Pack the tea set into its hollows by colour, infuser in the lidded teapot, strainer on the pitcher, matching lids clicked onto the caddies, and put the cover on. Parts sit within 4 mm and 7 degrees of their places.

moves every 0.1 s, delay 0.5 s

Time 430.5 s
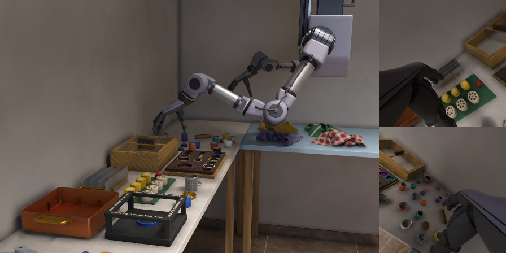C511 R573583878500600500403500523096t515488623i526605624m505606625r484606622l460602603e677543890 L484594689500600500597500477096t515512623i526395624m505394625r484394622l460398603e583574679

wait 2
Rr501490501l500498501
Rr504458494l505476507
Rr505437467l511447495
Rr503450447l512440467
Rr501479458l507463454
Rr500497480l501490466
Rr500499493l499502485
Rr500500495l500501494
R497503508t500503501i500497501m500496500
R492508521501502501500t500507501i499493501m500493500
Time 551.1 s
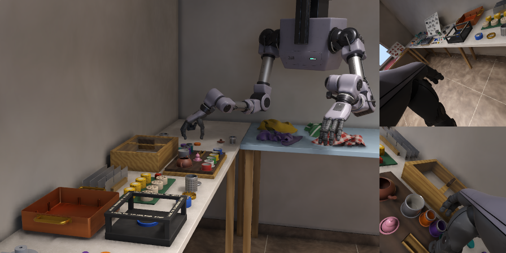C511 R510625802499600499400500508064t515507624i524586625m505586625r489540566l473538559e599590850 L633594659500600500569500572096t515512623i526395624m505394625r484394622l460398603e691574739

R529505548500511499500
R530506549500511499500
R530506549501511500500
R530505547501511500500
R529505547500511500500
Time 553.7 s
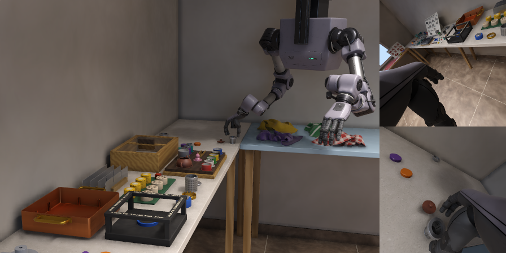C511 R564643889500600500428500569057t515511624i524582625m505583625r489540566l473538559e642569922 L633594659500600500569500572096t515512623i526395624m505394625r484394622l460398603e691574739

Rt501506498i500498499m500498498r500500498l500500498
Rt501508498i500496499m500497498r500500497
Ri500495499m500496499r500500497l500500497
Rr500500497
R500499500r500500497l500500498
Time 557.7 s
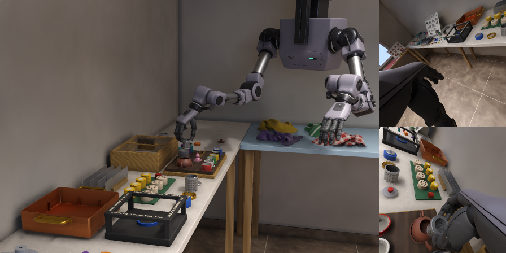C511 R497620752500600501418501443037t515520624i523572625m505572625r488542556l472540552e576568819 L633594658500600500569500572096t515512623i526395624m505394625r484394622l460398603e691574739

hold
hold
R500501501
R499502501
R499504501
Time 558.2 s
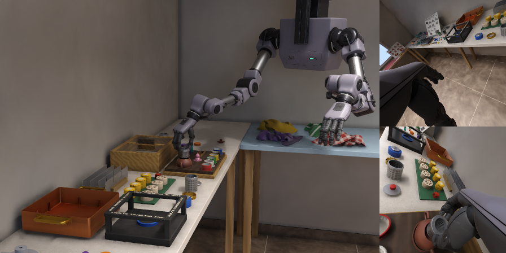C511 R496627750500600500419500441037t515520624i523572625m505572625r488542556l472540552e575566819 L633594659500600500569500572096t515512623i526395624m505394625r484394622l460398603e691574739

R500505500
R500505500
R500506500
R500506500
R500506500
R500506500t502508499r500501500l500501499
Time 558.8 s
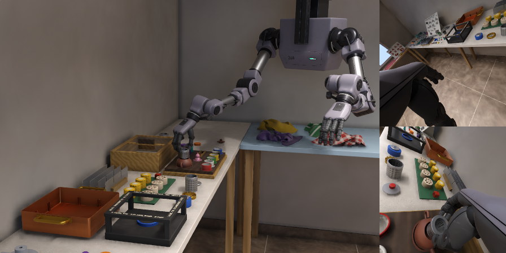C511 R496629750500600500419500441037t515520624i523572625m505572625r488542556l472540552e574566819 L633594659500600500569500572096t515512623i526395624m505394625r484394622l460398603e691574739

R500505500
R500505500
R500505500
R500506500
R500506500
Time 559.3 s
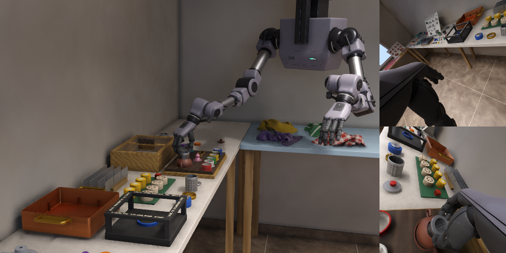C511 R496632750500600500419500441037t515520624i523572625m505572625r488543556l472540551e574565818 L633594659500600500569500572096t515512623i526395624m505394625r484394622l460398603e691574739

R500506500
R500506500
R500505500
hold
hold
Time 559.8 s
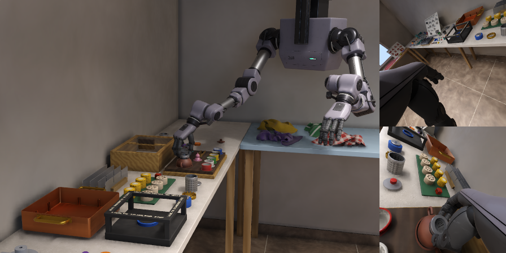C511 R496635750500600500419500441037t516520624i523572625m505572625r488543556l472541551e573564818 L633594659500600500569500572096t515512623i526395624m505394625r484394622l460398603e691574739

hold
Rt500504500i500498500m500498500
Rt500499500i500499500m500499500
R501500500i500501500m500501500
hold
Rt500499500i500501500m500501500
R500499500i500502500m500501500
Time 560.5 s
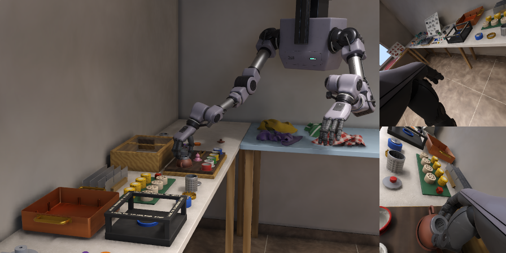C511 R496636750500600500419500441037t516519624i523572625m505572625r488543556l472541551e572563817 L633594659500600500569500572096t515512623i526395624m505394625r484394622l460398603e691574739

R500494500t500495500i500505500m500506500
R500486501t500495500i501507500m500508500r500498504l500498504
R501472502m500506500r500499505l501497505
R503464507500502500500r500499505l501498505
R508470524500506500500r500499505l500499505
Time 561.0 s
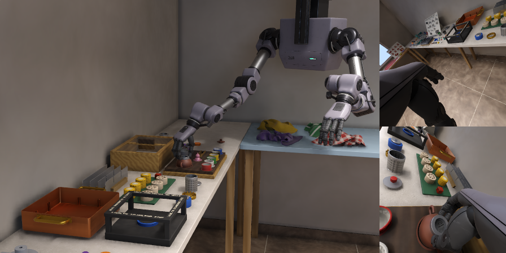C511 R496636750500600500419500441042t515517624i523574625m505574625r488543556l472541551e572563817 L633594659500600500569500572096t515512623i526395624m505394625r484394622l460398603e691574739

R515484542500510500500r500499505
R519498552500513500500r500499504
R519504553501513500500r500499502l500500501
R518506553501513499500
R518507553500513499500
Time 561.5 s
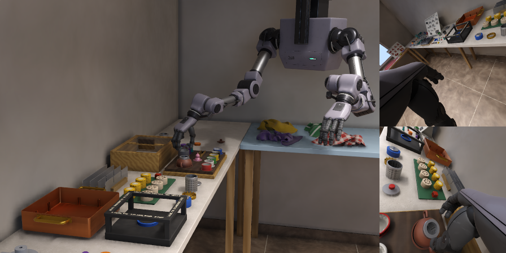C511 R499622757500600499416499445053t515513624i524581625m505581625r489541563l473538558e578571822 L633594658500600500569500572096t515512623i526395624m505394625r484394622l460398603e691574739

R518508552500513500500
R519508553501513500500
R518508553501513500500
R517507551501513500500
R519508553501513499500
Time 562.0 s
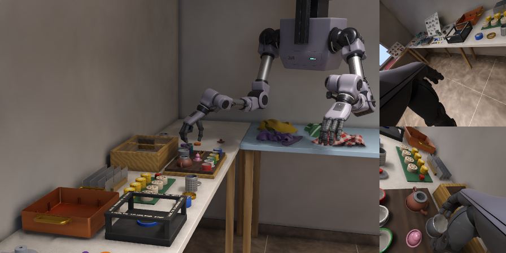C511 R509624784500600499406499466053t515512624i524581625m505581625r489540566l473538559e593586841 L633594659500600500569500572096t515512623i526395624m505394625r484394622l460398603e691574739

R518507551500513499500
R518507551500513500500
R518507552501513500500
R519508552501513500500
R518507552500513500500
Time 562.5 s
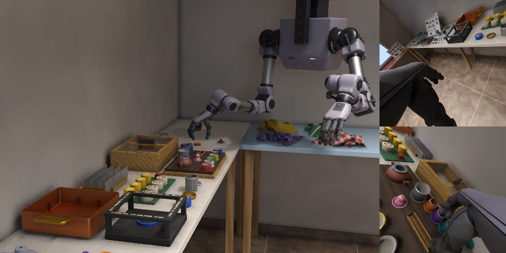C511 R519628812500600500401500489053t515512624i524581625m505581625r489540566l473538559e606593861 L633594659500600500569500572096t515512623i526395624m505394625r484394622l460398603e691574739

R518507552500513500500
R518507551501513499500
R519507552501513499500
R519507553500513500500
R519507553500513500500
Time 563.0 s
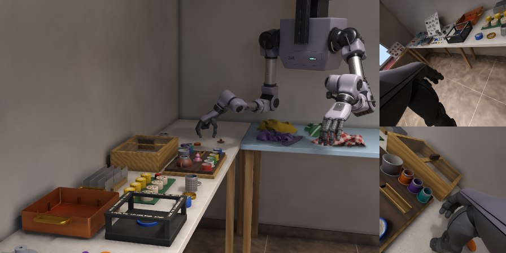C511 R527631836500600499401500511053t515512624i524581625m505581625r489540566l473538559e616592885 L633594659500600500569500572096t515512623i526395624m505394625r484394622l460398603e691574739

R519507552500513500500
R518507550500512500500
R518509550501512500500
R517512548501512500500
R515515541500511500500
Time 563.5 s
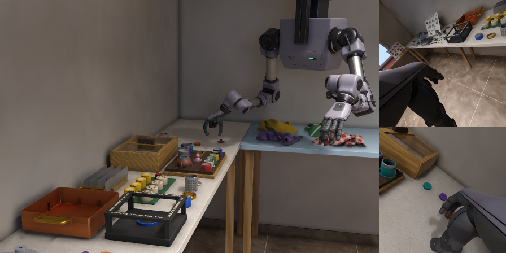C511 R538635866500600499407500536053t515512624i524581625m505581625r489540566l473538559e621582912 L633594659500600500569500572096t515512623i526395624m505394625r484394622l460398603e691574739

R510516528500507499500
R505514515500504499500
R501508504
hold
hold
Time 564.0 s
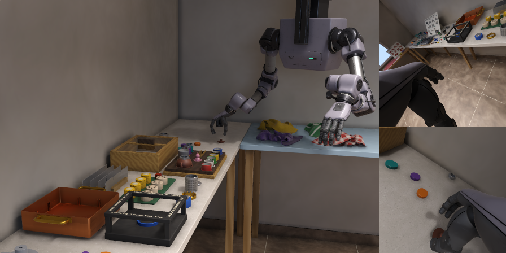C511 R546640888499600500415500553053t515512624i524581625m505581625r489540566l473538559e621566932 L633594659500600500569500572096t515512623i526395624m505394625r484394622l460398603e691574739

hold
R500501500t500504500i500497500m500497500
R500502501t500505500i500495500m500495500
R500503501t500505500
R500503501t500504500i500495500m500496500
R500503500t500504500i500495500m500496500
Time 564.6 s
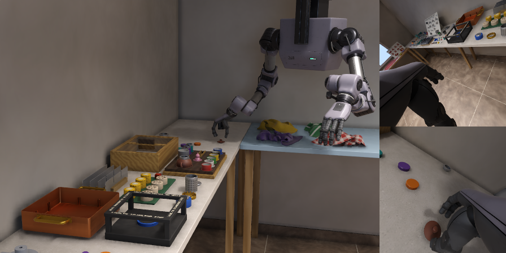C511 R547644892500600499417501556053t515512624i524581625m505581625r489540566l473538559e622565933 L633594659500600500569500572096t515512623i526395624m505394625r484394622l460398603e691574739

R500503500t500504500i500495500m500496500
R500506499t500504500i500495500m500496500
R500508500t500504500i500495500m500496500
R500509500t500504500i500495500m500496500
R500507500t500504500i500495500m500496500
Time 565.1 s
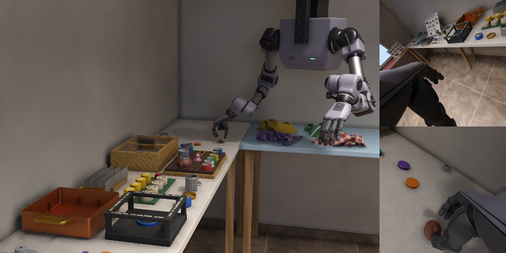C511 R547645892500600500417501556040t515519624i523573625m505574625r489540566l473538559e622566933 L633594659500600500569500572096t515512623i526395624m505394625r484394622l460398603e691574739

R500504500t499504500i500495500m500496500
Rt499504500i500495500m500496500
Rt500505500i500495500m500496500
Rt500505500i500495500m500496500
Rt500505500i500495500m500496500
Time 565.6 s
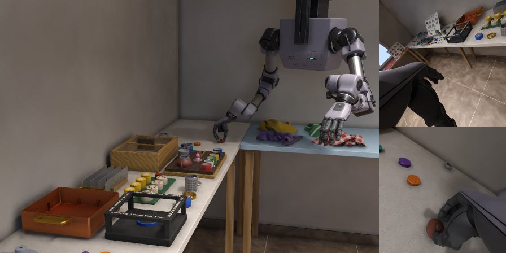C511 R547649892500600500417501556027t516525624i522566625m505568625r489540566l473538559e623568930 L633594659500600500569500572096t515512623i526395624m505394625r484394622l460398603e691574739

Rt500505500i500495500m500496500
Rt500505500i500495500m500496500
Rt500500499i500499500m500496501
Rt500500499i500500499m500496500
Rm500495500
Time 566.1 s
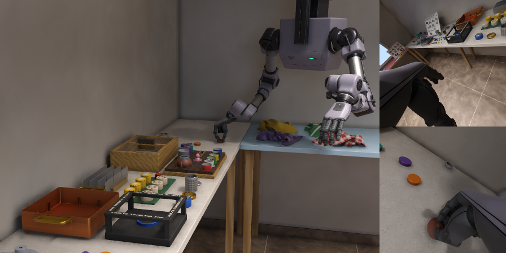C511 R547649892500600499417501556013t515532625i521558625m505562625r489540566l473538559e623568930 L633594659500600500569500572096t515512623i526395624m505394625r484394622l460398603e691574739

Rm500494500
Rm500497500
Rt501505499i500498499m500500499
Rt501509498i500496499m500499498r500500497l500500498
Rt501507499i500497500m500500499
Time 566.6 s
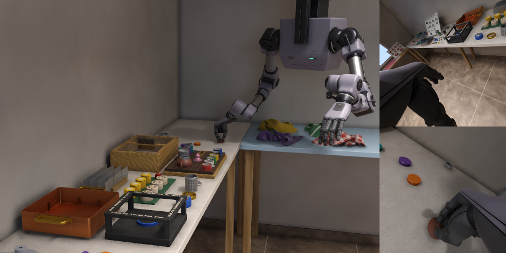C511 R547649892500600500417500556009t515532624i521557625m505554625r489540566l473538559e623568930 L633594659500600500569500572096t515512623i526395624m505394625r484394622l460398603e691574739

Ri500497499m500498499r500500497l500500497
Rt501505499i500496499r500500497
Rl500500498
Rr500501498l500501498
R500500500
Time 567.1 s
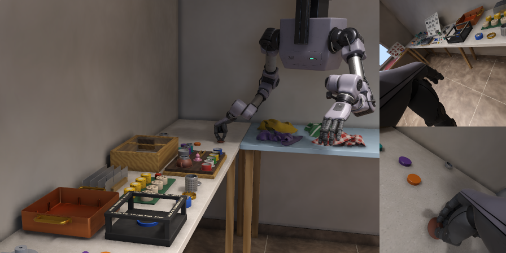C511 R547649892500600500417501556007t515534624i521557626m505553625r489540563l473538557e623568930 L633594659500600500569500572096t515512623i526395624m505394625r484394622l460398603e691574739

R500495500
R500489497500499500500m500499500r500501498l500501499
R496484487501496500500
R492483473500493500500
R489486460500491500500
R487492455500489500500
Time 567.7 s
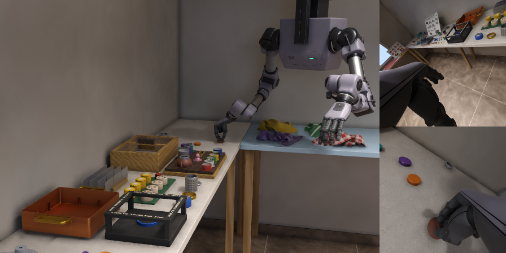C511 R547648892500600499417501556006t515534624i521557626m505553624r488541560l473539554e623567931 L633594659500600500569500572096t515512623i526395624m505394625r484394622l460398603e691574739

R488497454500489500500
R489501460500490500500
R493506474500493500500
R496508486
R499506495
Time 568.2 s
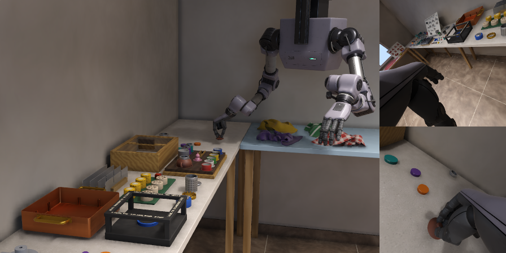C511 R544642880500600500412500547006t515534624i521557626m505553625r488542558l472539553e623575922 L633594659500600500569500572096t515512623i526395624m505394625r484394622l460398603e691574739

hold
R500500500499499501500
hold
R500500501500500500500
hold
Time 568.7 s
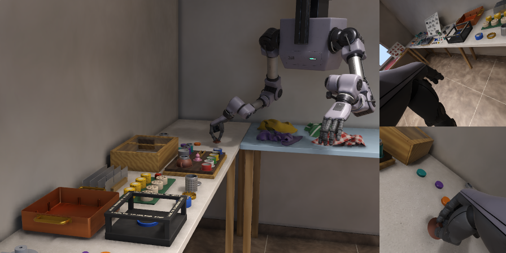C511 R540644865500600500406500535006t515534624i521557626m505553625r488542558l472539553e624583910 L633594659500600500569500572096t515512623i526395624m505394625r484394622l460398603e691574739

hold
Rt500505498m500500499
hold
hold
R500500501
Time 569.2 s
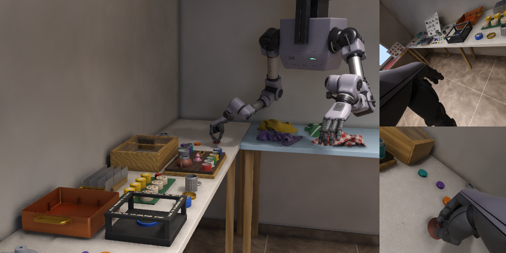C511 R540644865500600500406500535006t515534624i521557626m505553625r488542558l472539553e625582910 L633594659500600500569500572096t515512623i526395624m505394625r484394622l460398603e691574739

hold
hold
hold
B501499501
B507493504
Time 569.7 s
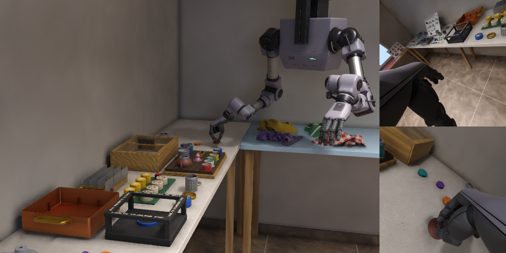C511 R540644865500600500406500535007t514534624i521557626m505554624r488542558l472539553e625582910 L633594659500600500569500572096t515512623i526395624m505394625r484394622l460398603e691574739

B516481511
B525471517
B529467519
B525472516
B514483509
hold
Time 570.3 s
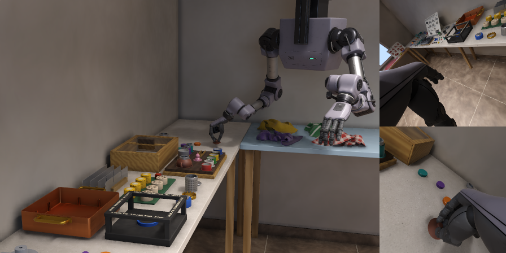C511 R536644864500600500406500534007t514534624i521557626m505554624r488542558l472539553e620582910 L632594658500600500568500573096t515512623i526395624m505394625r484394622l460398603e688574740

hold
hold
hold
hold
hold
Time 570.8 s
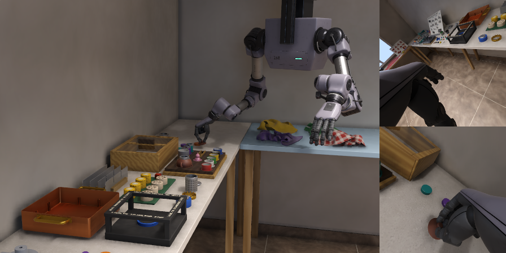C511 R518643859500600500404500529007t514534624i521557626m505554624r488542558l472539553e601582909 L623594658500600500565500576096t515512623i526395624m505394625r484394622l460398603e677574742

hold
hold
R500493500
R500485500
R500471500
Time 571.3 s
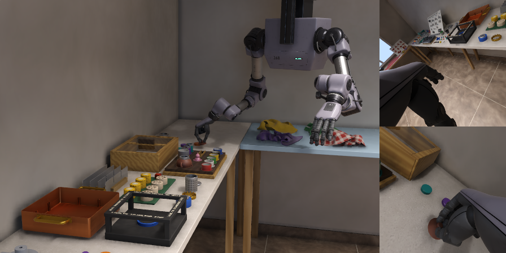C511 R520644859500600500404500529007t514534624i521557626m505554624r488542558l472539553e601582909 L624594658500600500565500576096t515512623i526395624m505394625r484394622l460398603e677574742

R499461497500499500500
R495462481500496500500
R492472464500491500500t502505499i500495498m500499500
R490482450500488500500t502506499i500494498l500500499
R489490447500487500500t502507499m500498500r500501499l500500498
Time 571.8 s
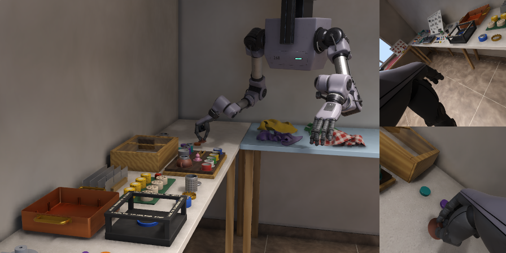C511 R520635859500600500404500529007t514534624i521557626m505554624r488542558l472539553e601581911 L624594658500600500565500576096t515512623i526395624m505394625r484394622l460398603e677574742

R488496446500487500500t501505499i500496498m500499500l500500499
R487498444500487500500
R488499445500487500500r500499501
R488498446500486500500
R488498446500486500500
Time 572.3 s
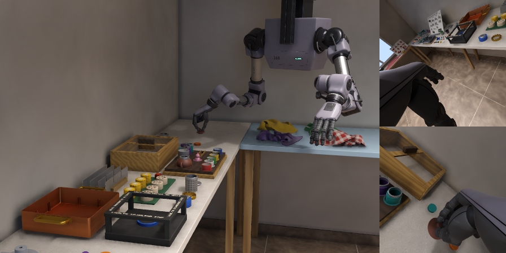C511 R515624839500600500401500512006t515534624i521556625m505553625r488542558l472539552e599589894 L624594658500600500565500576096t515512623i526395624m505394625r484394622l460398603e677574742

R488498446499487500500t501506498i500495498
R488498445499487500500t501507498r500501499
R489498447499487500500i500494499r500501498l500500499
R488498446499486500500m500499499l500501499
R488498447500487501500
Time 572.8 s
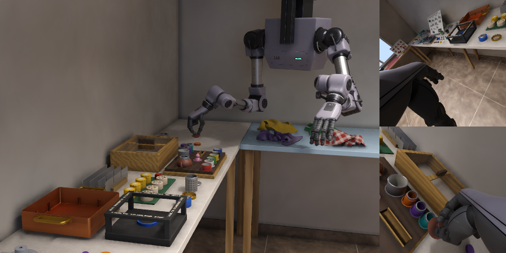C511 R509623813500600501401500490006t515534624i521556625m505553625r488542558l472539552e595593866 L624594658500600500565500576096t515512623i526395624m505394625r484394622l460398603e677574742

R488498446500487500500i500494498
R488498445499487500500
R488499445499487500500
R489502448499487500500
R490508451499488500500
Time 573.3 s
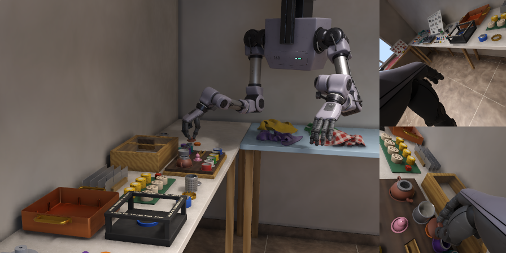C511 R503622784500600501406500466006t515534624i521556626m505554625r488543556l472540551e586590844 L624594658500600500565500576096t515512623i526395624m505394625r484394622l460398603e677574742

R491514459499490500500
R495517477499494501500
R497517492
R500511501500500500500
R500504501t501504499i500496498
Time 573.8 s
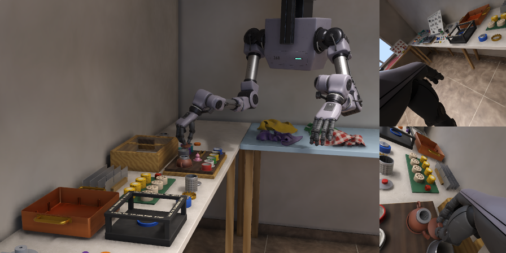C511 R497623756500600500416501445006t515534624i521556626m505554624r488543556l472540551e574581826 L624594658500600500565500576096t515512623i526395624m505394625r484394622l460398603e677574742

Rr500500501l500499501
hold
Rt501505499m500500501l500499501
R500501501
R500502500
